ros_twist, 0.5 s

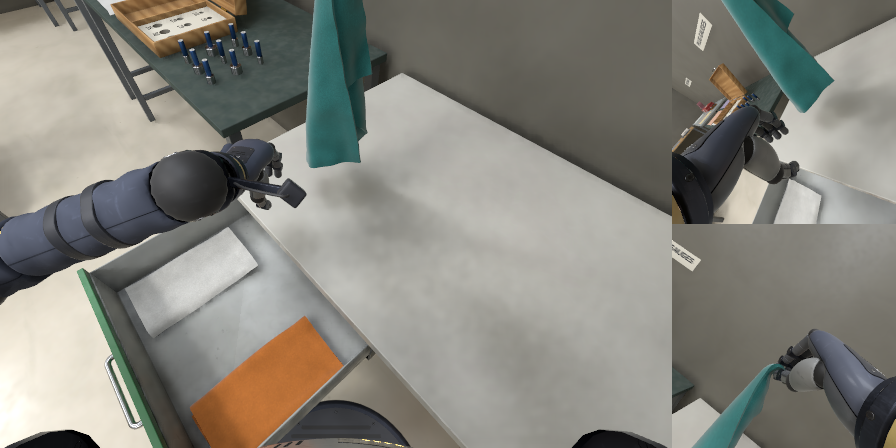R 653 -10 1391, 68 -36 -64, 56 -31 77, 0, tips 17 40 125, 21 55 127, 4 49 127, -12 47 121, -28 49 109. L 498 114 1003, 26 -4 -97, -95 15 -26, 47, tips 15 -16 124, 21 -78 126, 4 -78 125, -13 -79 122, -28 -80 109. Base. Head 0 54. Camera 124 1 1409, 59 0 -81, 0 -100 0

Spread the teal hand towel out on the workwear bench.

right_twist: {linear: {x: -0.001, y: 0.016, z: 0.001}, angular: {x: 0.00, y: 0.01, z: 0.02}}
right_gripper: {position: 0.000}
right_thumb: {thumb_x: 0.000, thumb_y: 0.000, thumb_z: 0.000}
right_index: {index_x: 0.000, index_y: 0.000, index_z: 0.000}
right_middle: {middle_x: 0.000, middle_y: 0.000, middle_z: 0.000}
right_ring: {ring_x: 0.000, ring_y: 0.000, ring_z: 0.000}
right_little: {little_x: 0.000, little_y: 0.000, little_z: 0.000}
left_twist: {linear: {x: -0.001, y: 0.010, z: 0.001}, angular: {x: 0.00, y: 0.00, z: 0.02}}
left_gripper: {position: 0.046}
left_thumb: {thumb_x: 0.000, thumb_y: 0.000, thumb_z: 0.000}
left_index: {index_x: 0.000, index_y: 0.000, index_z: 0.000}
left_middle: {middle_x: 0.000, middle_y: 0.000, middle_z: 0.000}
left_ring: {ring_x: 0.000, ring_y: 0.000, ring_z: 0.000}
left_little: {little_x: 0.000, little_y: 0.000, little_z: 0.000}
cmd_vel: {linear: {x: 0.000, y: 0.000}, angular: {z: -0.007}}
head: {pan: 0.00, tilt: 0.00}
